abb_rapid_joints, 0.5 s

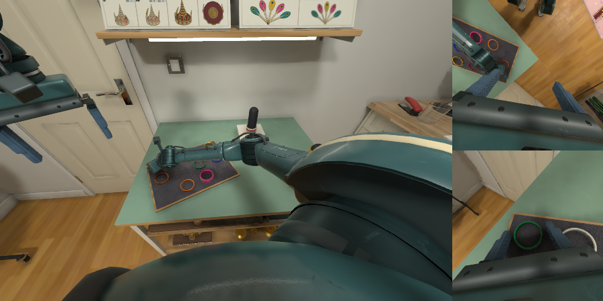R joints 59 22 -81 68 25 -41 -124, 666 -94 827, 73 16 -67, 22 -98 0, 74. L joints 109 18 -87 80 -74 102 -115, 478 49 1150, 0 0 -100, 0 100 0, 110. Torso joints 419. Base. Head -38 43. Camera 94 -51 1352, 57 -45 -68, -62 -79 0
T_ROB_R: MoveAbsJ [58.7,22.1,-80.8,68.2,24.6,-41.0,-123.7], vmax, fine, tool0;
T_ROB_R: g_MoveTo 74.0;
T_ROB_L: MoveAbsJ [108.6,17.8,-86.6,80.1,-73.8,101.8,-115.5], vmax, fine, tool0;
T_ROB_L: g_MoveTo 110.0;
Set_torso [419.2];
Set_base [0.0,0.0,0.0];
Set_head [-38.3,43.0];

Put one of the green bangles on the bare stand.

T_ROB_R: MoveAbsJ [58.7,22.1,-80.8,68.3,24.5,-41.0,-123.6], vmax, fine, tool0;
T_ROB_R: g_MoveTo 54.0;
